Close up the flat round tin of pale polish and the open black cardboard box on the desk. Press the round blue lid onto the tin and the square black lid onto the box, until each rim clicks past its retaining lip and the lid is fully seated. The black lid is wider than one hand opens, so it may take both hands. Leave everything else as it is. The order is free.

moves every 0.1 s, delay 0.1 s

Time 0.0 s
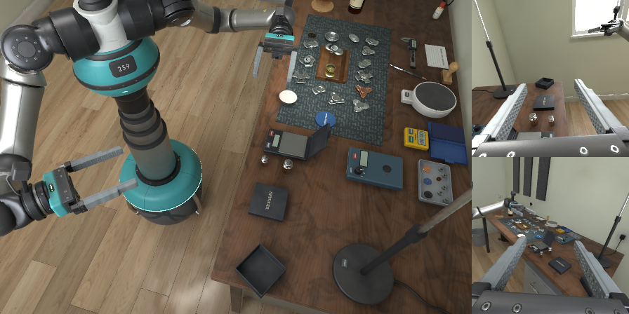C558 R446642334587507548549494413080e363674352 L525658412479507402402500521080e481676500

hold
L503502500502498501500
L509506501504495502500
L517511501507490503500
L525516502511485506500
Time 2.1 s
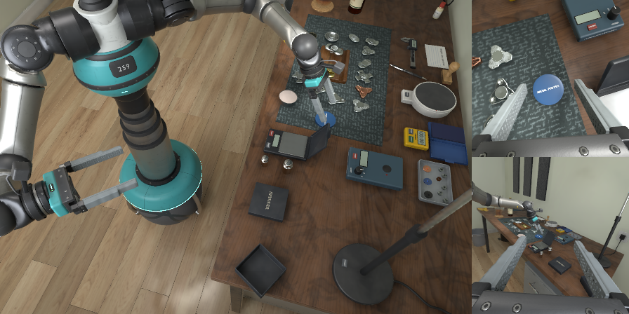C558 R446642334587507548549495413080e363674352 L576705422545586477455500411080e513651493

hold
hold
hold
L501508501
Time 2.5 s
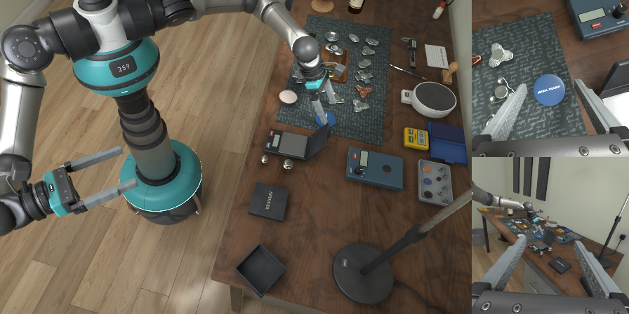C558 R446642334587507548549495413080e363674352 L576705422545586477455500411080e513651493

L503516502
L503520502
L503520501
L501516500
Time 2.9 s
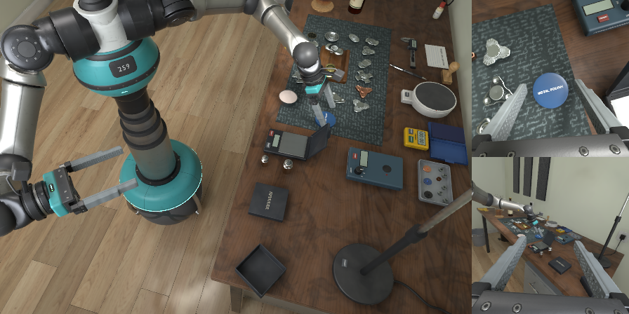C558 R446642334587507548549494413080e363674352 L577713422545586477455500411080e513652492

L500510500e502498498
L500505500
hold
L500500500
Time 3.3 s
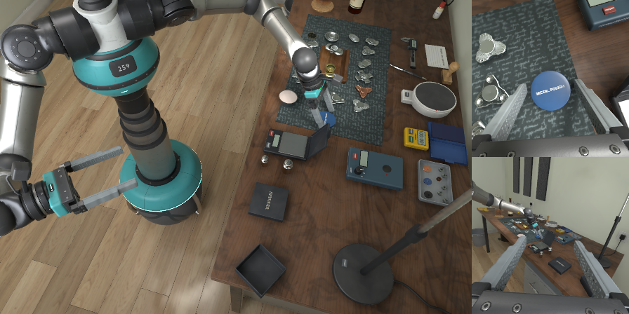C558 R446642334587507548549494413080e363674352 L578716422545586477455500411080e514651492

L500500500500500500460
L499500500500500500460
L500500500500500500460
L500500500500500500460
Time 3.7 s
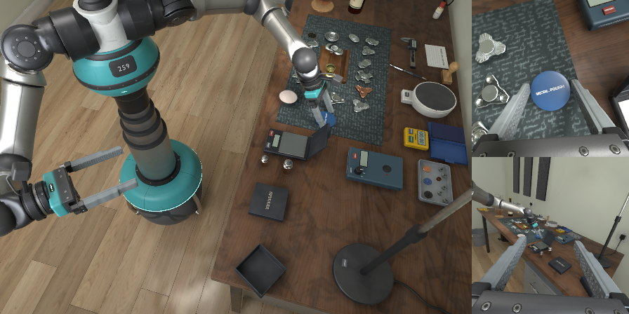C558 R446642334587507548549495413080e363674352 L577715422545586477455500411067e514651492

L500500500500500500490
L500500500500500500490
L500500500500500500490
hold
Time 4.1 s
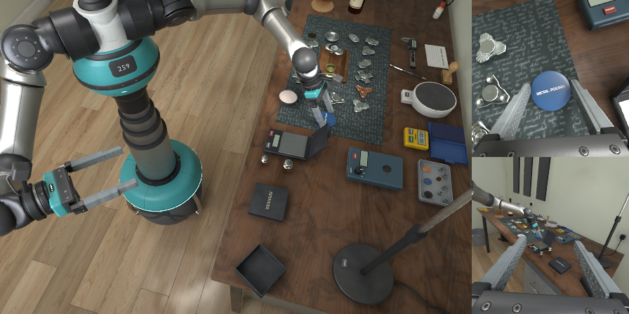C558 R446642334587507548549495413080e363674352 L577715423545586477455500411067e514651492

hold
hold
hold
L500496500
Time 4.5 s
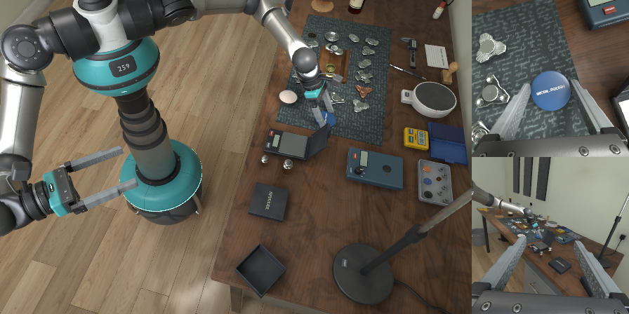C558 R446642334587507548549494413080e363674352 L578715423545586477455500411067e514651492

L500491500
L500484500
L498477501
L488475507500497501500
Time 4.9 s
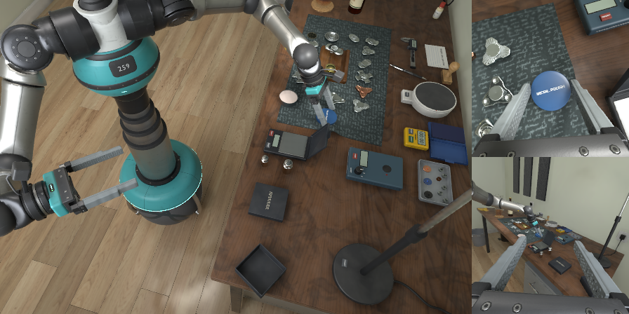C558 R446642334587507548549495413080e363674352 L577709423545586477455500411067e513651493

L478478516501494501500
L470489525501492501500
L465499528501491502500
L466504527501490502500
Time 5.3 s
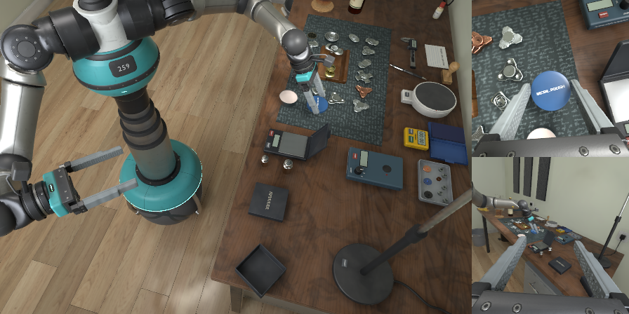C558 R446642334587507548549494413080e363674352 L565703432546587482464500407067e503657500

L470504523501491502500e476507515
L478503518501494501500
L485502512501496501500
L492502506
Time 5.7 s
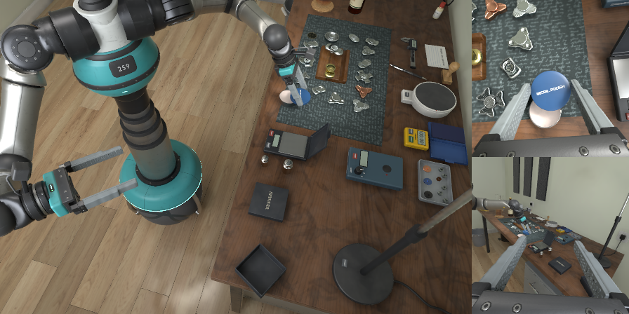C558 R446642334587507548549495413080e363674352 L555705440546588488474500403067e494659505

hold
L500500500
hold
hold
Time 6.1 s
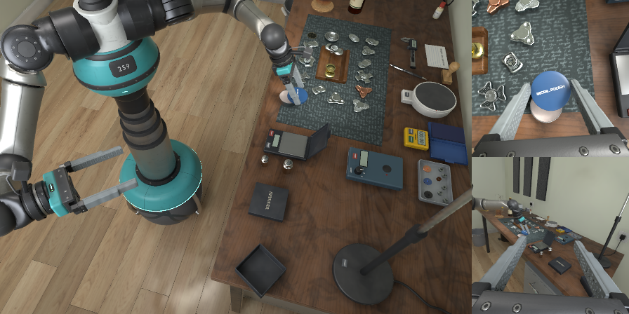C558 R446642334587507548549494413080e363674352 L554705440545588488474500403067e494659506

hold
hold
hold
hold
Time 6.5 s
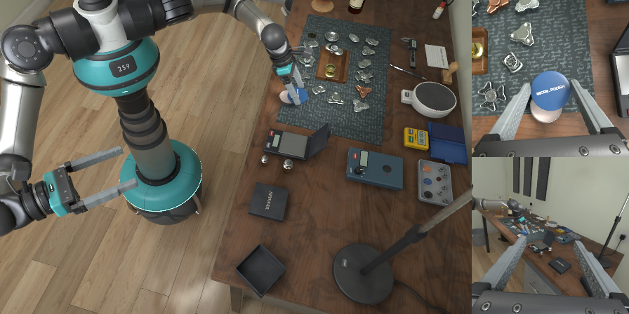C558 R446642334587507548549494413080e363674352 L555705440545588488474500403067e494659506

hold
hold
L496504504502500502500e497506498
L491508507503500505500e495510497
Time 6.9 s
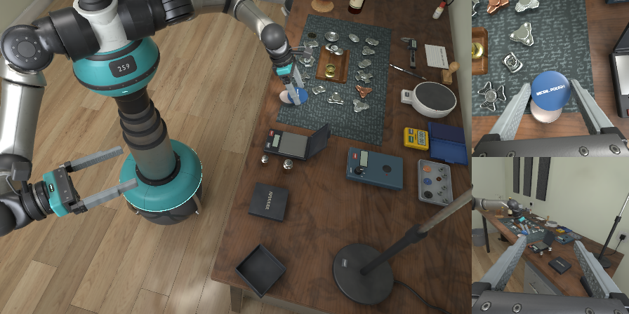C558 R446642334587507548549494413080e363674352 L554705441544589489474501403067e493660505

L489509508504500506500e497507498
L489509508504500505500
L491507507503500503500
L493505506
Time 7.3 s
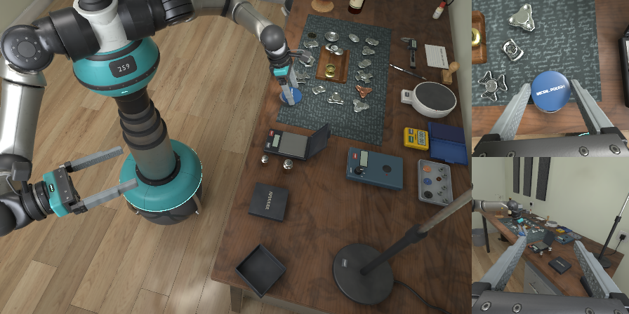C558 R446642334587507548549495413080e363674352 L549709444538592494474504404067e492662505

L496503504
L497502502
L498502501498500498500
L499502501496500496500
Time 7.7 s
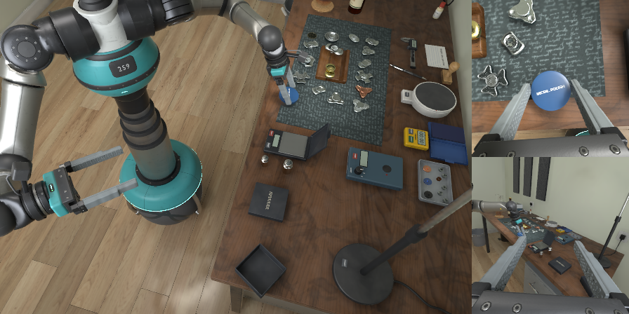C558 R446642334587507548549495413080e363674352 L548710445539592493474504403067e489663506

L500503500496500494500
L500504500496500494500
L500506500
L500506500
